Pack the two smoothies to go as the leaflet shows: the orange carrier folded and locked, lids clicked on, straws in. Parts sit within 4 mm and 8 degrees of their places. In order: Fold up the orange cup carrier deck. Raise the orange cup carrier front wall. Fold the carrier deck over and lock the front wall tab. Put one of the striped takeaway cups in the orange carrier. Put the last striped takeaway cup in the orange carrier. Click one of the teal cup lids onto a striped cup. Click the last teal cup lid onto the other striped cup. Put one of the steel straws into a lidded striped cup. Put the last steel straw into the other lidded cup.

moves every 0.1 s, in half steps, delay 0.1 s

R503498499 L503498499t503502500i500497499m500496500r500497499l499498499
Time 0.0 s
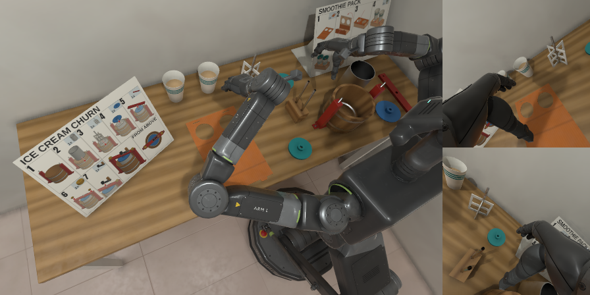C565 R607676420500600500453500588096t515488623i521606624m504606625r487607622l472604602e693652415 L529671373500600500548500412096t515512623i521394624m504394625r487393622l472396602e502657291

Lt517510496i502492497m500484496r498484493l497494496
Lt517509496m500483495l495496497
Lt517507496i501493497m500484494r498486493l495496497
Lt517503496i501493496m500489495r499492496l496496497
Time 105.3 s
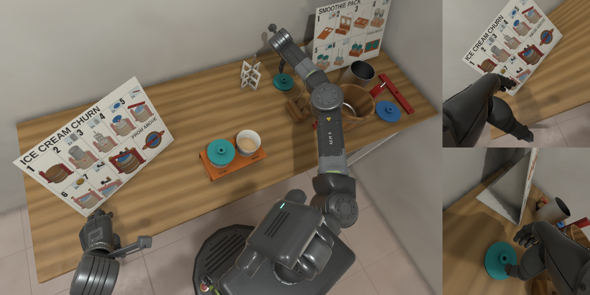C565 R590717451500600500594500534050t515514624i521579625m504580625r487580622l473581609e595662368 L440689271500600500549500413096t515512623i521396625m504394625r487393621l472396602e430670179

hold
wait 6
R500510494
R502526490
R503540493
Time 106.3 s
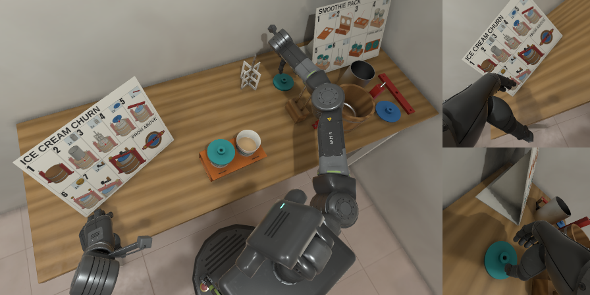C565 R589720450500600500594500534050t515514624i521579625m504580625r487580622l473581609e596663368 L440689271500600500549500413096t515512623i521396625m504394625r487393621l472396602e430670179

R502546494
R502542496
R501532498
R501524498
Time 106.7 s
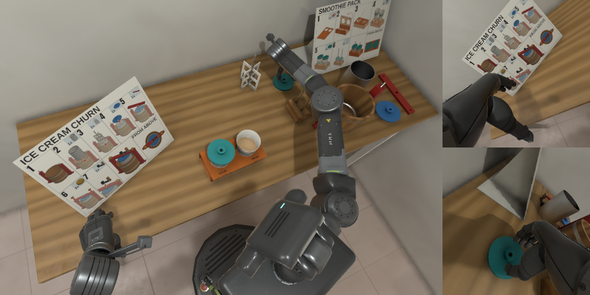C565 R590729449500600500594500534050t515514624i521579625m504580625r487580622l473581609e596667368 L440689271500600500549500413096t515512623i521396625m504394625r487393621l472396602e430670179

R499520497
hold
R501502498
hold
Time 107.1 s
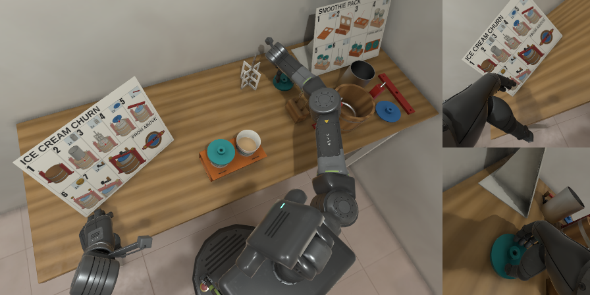C565 R590732449500600500594500534050t515514624i521579625m504580625r487580622l473581609e596668368 L440689271500600500549500413096t515512623i521396625m504394625r487393621l472396602e430670179

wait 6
Rt500504500i500497500m500497500r500497500l500497500
Rt500509500i500492500m500492500r500491500l500491500
Rt500513500i500488500m500488500r500488500l500488500
Rt500512500i500488500m500488500r500488500l500488500
Rt500511500i500489500m500488500r500489500l500490500
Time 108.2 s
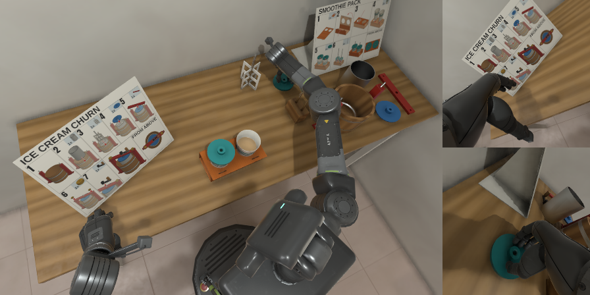C565 R590732449500600500594500534031t515524625i521570625m504570625r487570622l473571609e596668368 L440689271500600500549500413096t515512623i521396625m504394625r487393621l472396602e430670179

Rt501504499i500498500m501499500r500495500l500495500
Rt502516495i500492497m501498498r500497500l500497500
Rt504529488i500485494m501495496
Rt504535484i499480492m500490496
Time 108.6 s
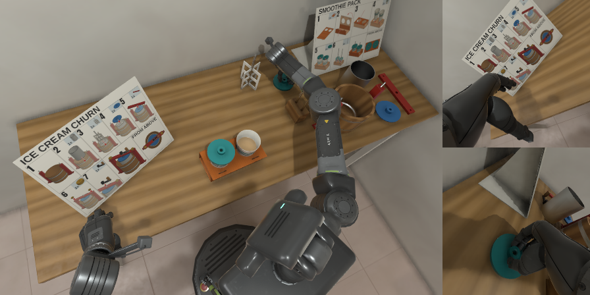C565 R590732449500600500594500534021t515530624i521566625m504566625r487562622l473564609e596668368 L440689271500600500549500413096t515512623i521396625m504394625r487393621l472396602e430670179

Rt504532485
Rt503532485i498478492m500488496r500498500l500498500
Ri499477492
hold
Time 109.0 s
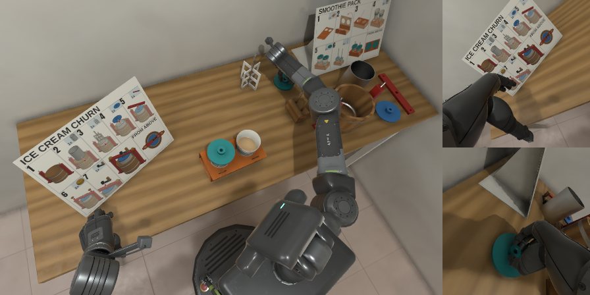C565 R590732449500600500594499534018t516532623i520566625m503565625r487561622l473562609e596668368 L440689271500600500549500413096t515512623i521396625m504394625r487393621l472396602e430670179

hold
hold
Rt503530487
hold
Rt502528488i500479492m502489496
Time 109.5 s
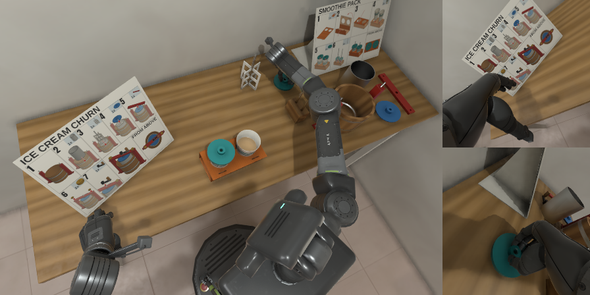C565 R590732449501600500594499534018t516532623i521566625m503565625r487560622l473562609e596668368 L440689271500600500549500413096t515512623i521396625m504394625r487393621l472396602e430670179

R501492498i500480493
R501474498t502527489i499480493m501490496
R501454498i498481493
R500436496500498500500t502526489
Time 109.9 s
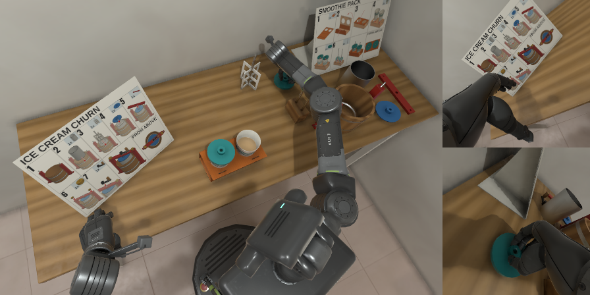C565 R590727449500600500594500534019t515532623i522565625m503565625r487560622l473562609e597666368 L440689271500600500549500413096t515512623i521396625m504394625r487393621l472396602e430670179

R498422490500494500500
R492408482500486500500
R486398472500478500500
R481394462500472500500e553442477
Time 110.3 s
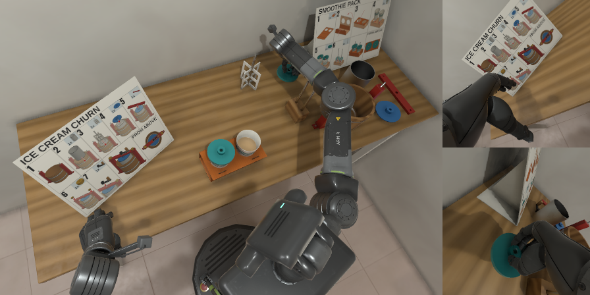C565 R588709446500600500590499543018t515532623i522565625m503565625r487560622l473562609e604656366 L440689271500600500549500413096t515512623i521396625m504394625r487393621l472396602e430670179

R475400451499468502500e556446474
R467418434497466501500
R459442420498466499500
R451466408500464500500
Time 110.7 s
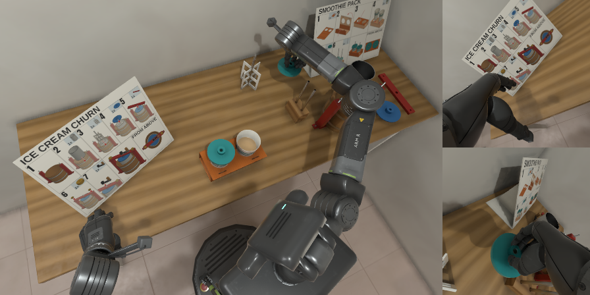C565 R581692433500600500577500564018t515532623i522565625m503565625r487560622l473562609e617648360 L440689270500600500549500413096t515512623i521396625m504394625r487393621l472396602e430670179

R447484402500464500500
R445494397498466499500
R445498397497466501500
R443500396497464501500
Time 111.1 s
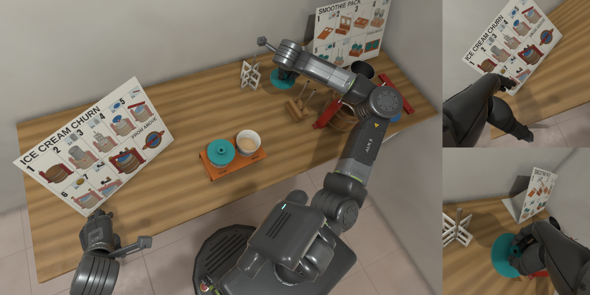C565 R569689412500600501558499581018t515532623i522565625m503565625r487560622l473562609e626648356 L440689271500600500549500413096t515512623i521396625m504394625r487393621l472396602e430670179

R445500397497466501500e510492491
R445500397497466501500
R443500396497466501500
R443500398498466499500
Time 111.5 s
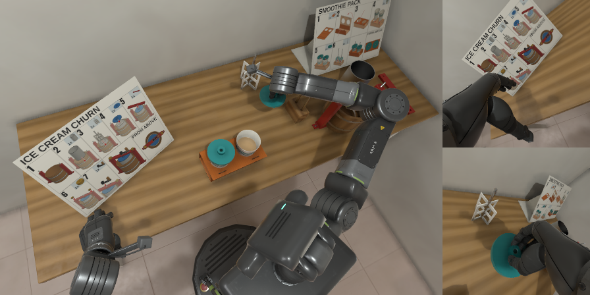C565 R558689390500600501536499593018t515532623i522565625m503565625r487560622l473562609e627647355 L440689270500600500549500413096t515512623i521396625m504394625r487393621l472396602e430670179

R443500398498464499500
R443500396497464501500e473472502
R446500400497466501500e465466501
R449500405497468501500
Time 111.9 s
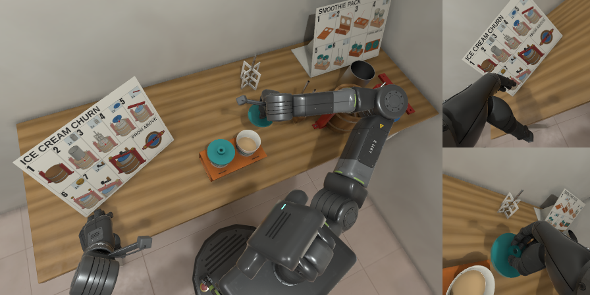C565 R546689369500600501511499599018t515532623i522565625m503565625r487560622l473562609e622641355 L440689270500600500549500413096t515512623i521396625m504394625r487393621l472396602e430670179

R453500415497472501500
R464500435497478501500
R476500458497486501500
R489500480497494501500
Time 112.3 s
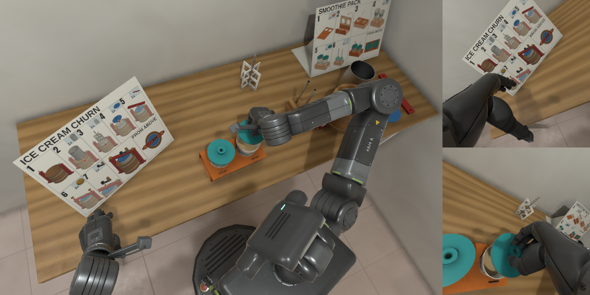C565 R538690355500600501494499600018t515532623i522565625m503565625r487560622l473562609e614637356 L440689270500600500549500413096t515512623i521396625m504394625r487393621l472396602e430670179

R498498495498498499500
Rt501525490i498480493m501489496
hold
hold
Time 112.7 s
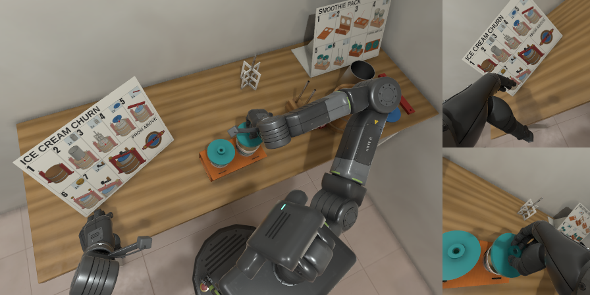C565 R538690354500600500493500600019t515532623i521565625m503565625r487560622l473562609e614636356 L440689270500600500549500413096t515512623i521396625m504394625r487393621l472396602e430670179

hold
R502500501
hold
R502500501
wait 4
Rt502525491i499481493
hold
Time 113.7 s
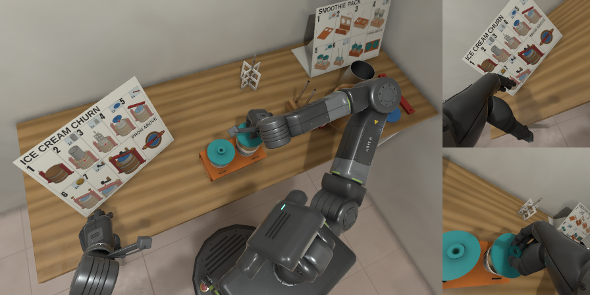C565 R538690354500600500494500600019t515531624i521565625m503565625r487560622l473562609e614637356 L440689270500600500549500413096t515512623i521396625m504394625r487393621l472396602e430670179

hold
R503510499m501491496
R503526499i498483494
R503536499t502525490e493510506
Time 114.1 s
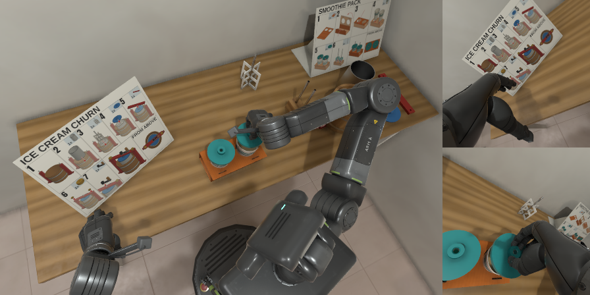C565 R538692354501600500493500600019t515530624i521564625m504564625r487560622l473562609e614638357 L440689270500600500549500413096t515512623i521396625m504394625r487393621l472396602e430670179

R503540499e493508506
R503534499t502526490
R503528499t502527489i500482493
R500522500
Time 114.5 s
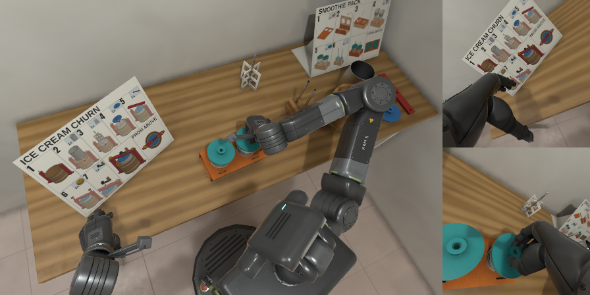C565 R538700354500600500493500600019t515530624i521564625m504564625r487560622l473562609e612640358 L440689270500600500549500413096t515512623i521396625m504394625r487393621l472396602e430670179

R500518500
R502516501t503528489i499481493m501490496
R503518499t503529488
R503524499
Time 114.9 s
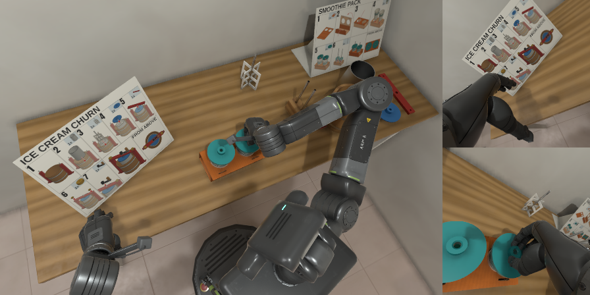C565 R538702354500600501494499600019t514531624i522564625m504565624r487560622l473562609e612641359 L440689270500600500549500413096t515512623i521396625m504394625r487393621l472396602e430670179

R503526499t505531486i498483494m501491497
R502528501
Rt505532486i498482494
R503524499t505533485i499481493
